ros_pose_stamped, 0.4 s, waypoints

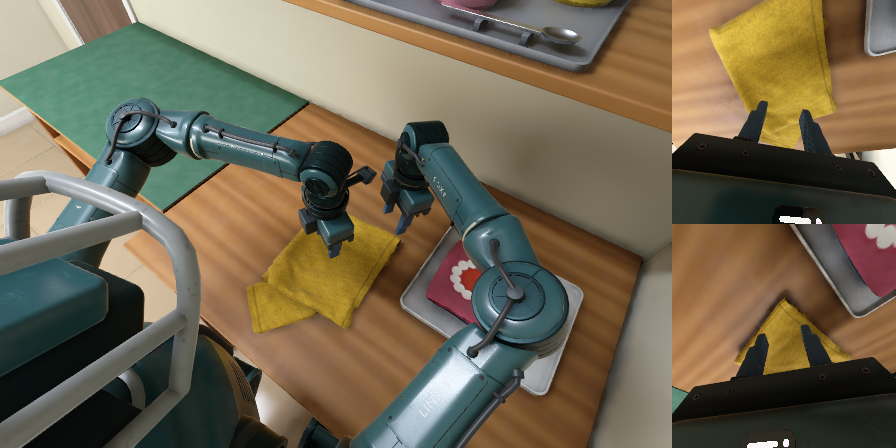R 546 -113 908, -4 9 -99, -63 -78 -5, 46. L 415 -28 937, 7 7 -100, -57 -82 -10, 46. Base. Camera 105 -229 1492, 51 30 -81, 49 -87 -1
right_pose: {position: {x: 0.5464, y: -0.1126, z: 0.9078}, orientation: {x: -0.942, y: 0.332, z: 0.036, w: 0.037}}
right_gripper: {position: 0.0464}
left_pose: {position: {x: 0.4147, y: -0.0278, z: 0.9373}, orientation: {x: -0.953, y: 0.300, z: -0.023, w: 0.043}}
left_gripper: {position: 0.0455}
base: {forward: 0.0000, left: 0.0000, turn_left: 0.000}

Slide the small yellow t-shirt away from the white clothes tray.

right_pose: {position: {x: 0.5405, y: -0.1198, z: 0.8975}, orientation: {x: -0.973, y: 0.220, z: 0.023, w: 0.073}}
right_gripper: {position: 0.0434}
left_pose: {position: {x: 0.3842, y: -0.0599, z: 0.9208}, orientation: {x: -0.978, y: 0.193, z: -0.031, w: 0.079}}
